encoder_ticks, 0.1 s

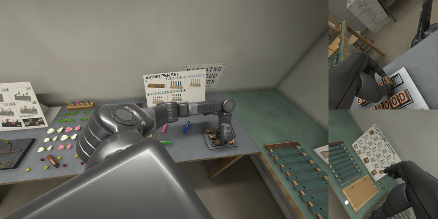R joints -7 119 22 99 109 -63 21, 444 -413 480, 0 0 -100, 100 0 0, 96, tips 15 -12 123, 21 106 124, 4 106 125, -13 107 122, -28 104 102. L joints 46 25 -46 64 84 -91 -94, 460 148 48, 1 -2 -100, 46 89 -1, 5, tips 16 -33 124, 16 -61 125, 7 -45 63, -10 -43 56, -22 -42 50. Torso joints 381. Base. Head 57 48. Camera 35 64 671, 36 55 -75, 83 -55 0
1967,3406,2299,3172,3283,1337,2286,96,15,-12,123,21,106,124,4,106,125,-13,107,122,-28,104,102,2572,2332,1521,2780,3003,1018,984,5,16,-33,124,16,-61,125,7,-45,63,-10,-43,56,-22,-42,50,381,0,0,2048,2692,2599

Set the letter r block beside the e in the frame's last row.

1967,3406,2299,3172,3283,1337,2286,96,15,-12,123,21,106,124,4,106,125,-13,107,122,-28,104,102,2571,2329,1520,2770,3001,1021,976,0,19,-64,110,22,-29,109,7,-45,63,-11,-44,55,-21,-41,51,381,0,0,2048,2691,2599
